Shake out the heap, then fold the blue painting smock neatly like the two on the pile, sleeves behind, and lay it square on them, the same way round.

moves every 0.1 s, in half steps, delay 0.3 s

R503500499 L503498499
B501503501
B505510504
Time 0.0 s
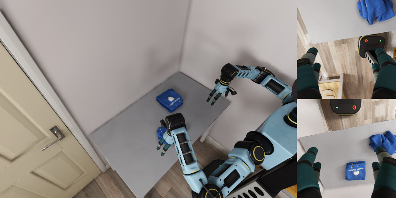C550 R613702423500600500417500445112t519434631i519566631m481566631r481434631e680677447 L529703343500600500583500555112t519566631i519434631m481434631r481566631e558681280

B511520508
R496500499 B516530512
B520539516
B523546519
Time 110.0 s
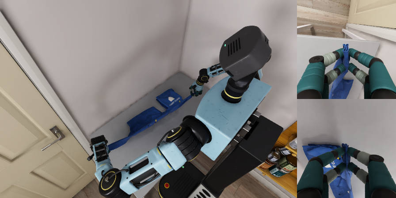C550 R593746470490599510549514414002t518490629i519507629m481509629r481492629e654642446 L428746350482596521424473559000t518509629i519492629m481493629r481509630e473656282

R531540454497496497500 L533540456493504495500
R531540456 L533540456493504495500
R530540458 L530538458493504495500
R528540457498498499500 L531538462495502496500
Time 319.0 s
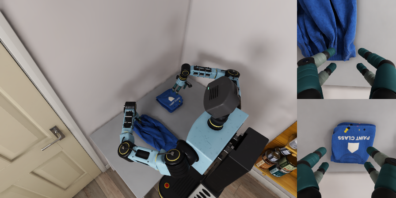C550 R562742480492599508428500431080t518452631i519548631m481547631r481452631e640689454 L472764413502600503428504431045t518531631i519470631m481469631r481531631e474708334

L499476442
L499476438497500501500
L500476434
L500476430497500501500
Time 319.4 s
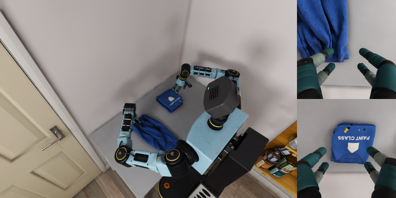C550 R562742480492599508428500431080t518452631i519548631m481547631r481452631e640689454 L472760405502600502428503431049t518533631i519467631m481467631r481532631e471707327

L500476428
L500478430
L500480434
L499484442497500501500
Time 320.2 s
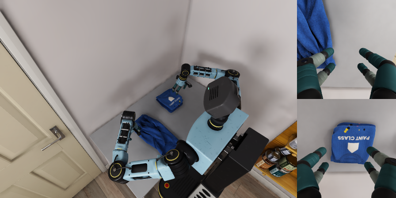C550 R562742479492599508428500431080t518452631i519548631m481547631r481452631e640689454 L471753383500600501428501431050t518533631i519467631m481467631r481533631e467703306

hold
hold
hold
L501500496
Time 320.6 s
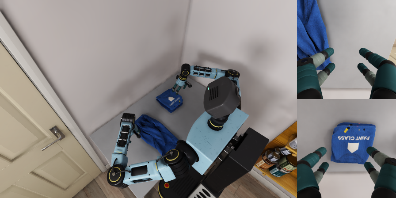C550 R562742479492599508428500431080t518452631i519548631m481547631r481452631e640689454 L471752379500600500428500431050t518533631i519467631m481467631r481533631e467702302

Re496492501 Le499490502
R501500496e496486501 L501502498e499484502
Re496478501 Le501478503
Re496474501 Le504476501
Re496470501 Le506472502
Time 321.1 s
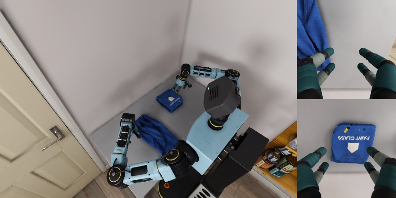C550 R562742479492599508428500431080t518452631i519548631m481547631r481452631e640689454 L471751378500600500428500431050t518533631i519467631m481467631r481533631e467702302

Re494466500 Le506468500
Re494464500 Le506466502
R501500498500500500500e494464500 Le506466502
Re492466499 Le508468503
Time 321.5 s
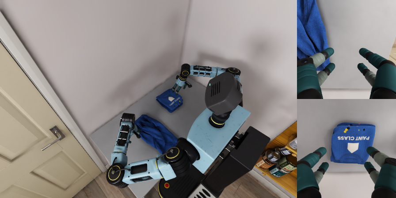C550 R562742479492599508428500431080t518452631i519548631m481547631r481452631e640684454 L471752379500600500428500431050t518533631i519467631m481467631r481533631e467698302

R503498499e492470499 L503498499e508470503
Re494474500 L503498497e506474502
R503496499e494480500 Le503478503
Re496486501 L501496496
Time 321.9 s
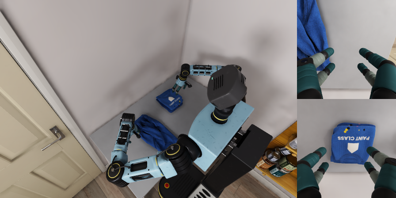C550 R562742479492599508428500431080t518452631i519548631m481547631r481452631e639678454 L471752379500600500428500431050t518533631i519467631m481467631r481533631e468692302

hold
L501498498
hold
hold
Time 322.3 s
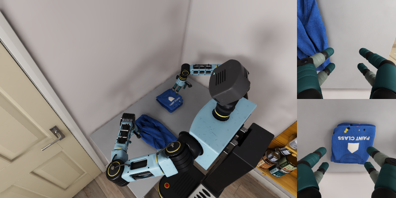C550 R562742479492599508428500431080t518452631i519548631m481547631r481452631e639674454 L472752378500600500428500431050t518533631i519467631m481467631r481533631e469688302

R499498496500498500500t500505500i500495500m500493500r500505500
R498500493m500491500 L503498497500502500500
R498500487500496500500t500505500i500495500m500496500r500505500 L506500496500504500500
R498502482500494500500t500505500i500495500m500496500r500505500 L508500494500508500500
R498504476500490500500t500505500i500495500m500497500r500505500 L511502493502510501500
R496504469502488501500t500501500i500499500m500499500r500501500 L513502492502514501500
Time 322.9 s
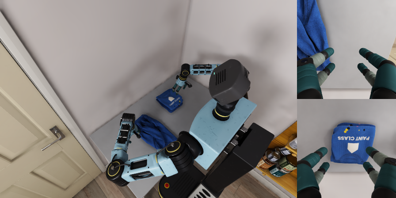C550 R562742479492599508428500430074t518455631i519545631m481543631r481455631e639674454 L472751378500600500428500431050t518533631i519467631m481467631r481533631e469687302

R495506462502486501500t500506500i500490500m500490499r500510500 L518504492502516501500
R494508457502484501500t500501500i500499500m500499500r500501500 L520504492502520501500
R492510450499480502500t500507499i500490499m500491499r500509499 L522504491502522501500
R492512446499478502500t500499500i500501500m500503500r500499500 L525506490502526501500
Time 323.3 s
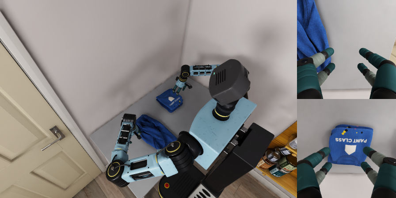C550 R561743476492599507432500427064t518460631i519541631m481540631r481459631e639674453 L473752378500600501424500435050t518533631i519467631m481467631r481533631e469687301

R492512440500476500500 L527506489504528499500
R489514435502472501500 L531508486504532499500
R490516428502470501500r500498500 L533508484504534499500
R489516424501468503500 L536510483504538501500
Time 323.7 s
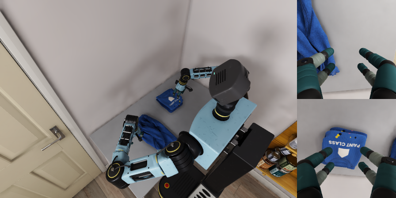C550 R560744468491599507440500420053t518465631i519534631m481534631r481465631e639675453 L477753377499600502416500445050t518533631i519467631m481467631r481533631e469688300

R490518422501466503500 L538510484504540501500
R490518422501466503500 L538510484504540501500
R491518425502466501500 L538510484504540501500
R491518425502466501500 L537510486504538499500
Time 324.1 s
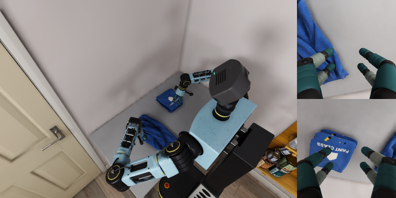C550 R558747457489599507454501411059t518462631i519537631m481538631r481463631e639677453 L482754374500600504407501463050t518533631i519467631m481467631r481533631e470687297

R492518427502466501500 L538512484504540499500
R492518427499466502500 L538512484504540501500
R495518430499466502500 L538510484504540501500
R495516432501466503500 L537510486504540501500
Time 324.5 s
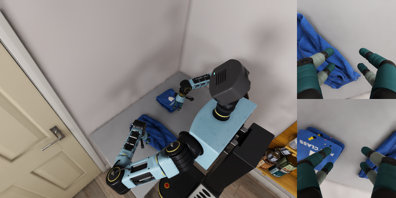C550 R556750444487599505473502404059t518462631i519537631m481538631r481462631e637680453 L488756372500600507401501485050t518533631i519467631m481467631r481533631e470687295

R496518433502466501500 L537512486504540499500
R498518435502466501500t500505500i500496500m500495500r500505500 L537512486503538499500
R500518436502466501500t500506499i500491499m500491499r500509499 L538512484504538501500
R499516438501468503500t500504500i500496500m500496500r500504500 L536512483504536501500
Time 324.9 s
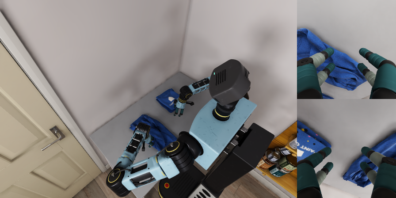C550 R554754432485599503492502400059t518462631i519537631m481538631r481462631e634683452 L494758370501600509400501509050t518533631i519467631m481467631r481533631e471688293

R501516439501468503500t500508499i500488498m500488498r500512498 L536512483504536501500
R500518441499470502500t500500501i500501500m500501500r500499500 L535512485503534499500
R500518441500470500500t500499500 L537512486502534501500
R499518442502472501500i500505501m500505501r500495501e472516496 L537512486504534501500
